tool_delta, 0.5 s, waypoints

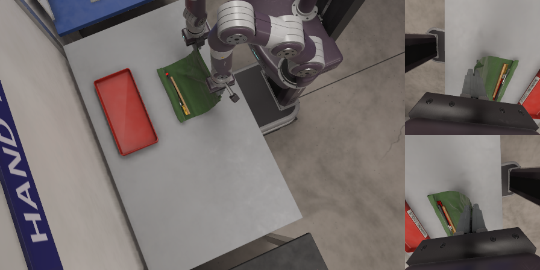R -38 1324 652, -1 100 -1, 92 1 38, 8. L 47 1325 469, 0 100 0, -92 0 -38, 2. Base. Camera 1462, -1 98 22, 100 1 0

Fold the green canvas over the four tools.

R501401452500501500499 L499599450500500500498 B500500500
